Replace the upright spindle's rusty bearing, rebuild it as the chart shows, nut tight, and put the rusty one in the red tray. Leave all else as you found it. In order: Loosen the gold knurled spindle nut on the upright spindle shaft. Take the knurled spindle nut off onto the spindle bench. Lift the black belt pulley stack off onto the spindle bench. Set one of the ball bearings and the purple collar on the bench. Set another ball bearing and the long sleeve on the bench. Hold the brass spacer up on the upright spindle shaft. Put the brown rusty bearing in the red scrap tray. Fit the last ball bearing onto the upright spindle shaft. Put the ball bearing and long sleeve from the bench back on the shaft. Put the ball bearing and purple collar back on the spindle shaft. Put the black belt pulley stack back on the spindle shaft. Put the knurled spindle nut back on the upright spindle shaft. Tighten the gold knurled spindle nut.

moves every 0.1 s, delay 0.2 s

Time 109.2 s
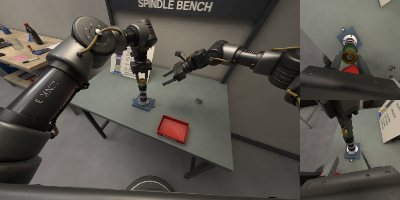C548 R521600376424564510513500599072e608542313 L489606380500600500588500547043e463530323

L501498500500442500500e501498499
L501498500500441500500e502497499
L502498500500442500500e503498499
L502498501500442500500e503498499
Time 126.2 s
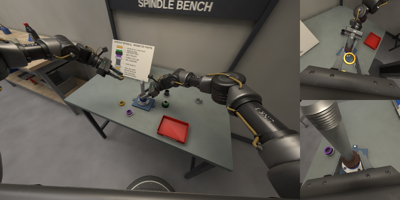C548 R487635380424565510513500599050e574567322 L460596379576564503504500400035e386535312

R500448500
R500449500
R501452500
R502459498
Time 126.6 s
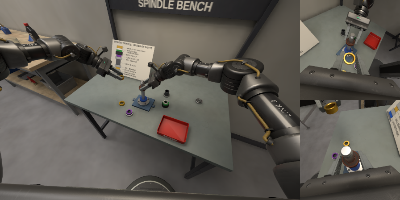C548 R487615380424565510513500599050e579554323 L460596379576564503504500400035e386535313

R508470491500501500500
R516482483500502500500
R523492475499504500500
R528502469499504499500
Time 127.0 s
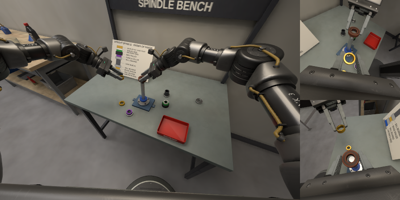C548 R489598379425565511514500599050e583544322 L460596379577564503504500400035e386535313

R530512464499504499500e544503486
R531521463500504499500e544508484
R531528464499504499500e542513483
R530532466499504499500
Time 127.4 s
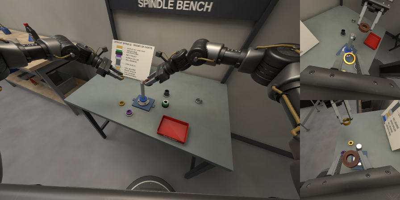C548 R499598367426566515520500598050e599543317 L460596379576564503504500400035e386535313

R529534466499504499500
R528535466500505499500
R528535466500504499500
R528535467499504499500
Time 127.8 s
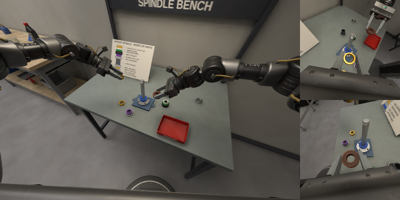C548 R511610353428567519526500597050e615549310 L460595379576564503504500400035e386535312

R529534468499504500500
R529535467500504500500 L500500500
R527534468500504500500e525521474
R524530471500504499500
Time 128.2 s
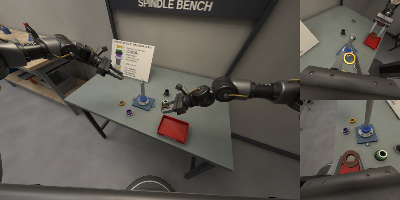C548 R525626337430568524533500594050e631562298 L460595379576564503504500400035e386535312

R518522478500503499500
R512514486500502500500
R506507494
hold
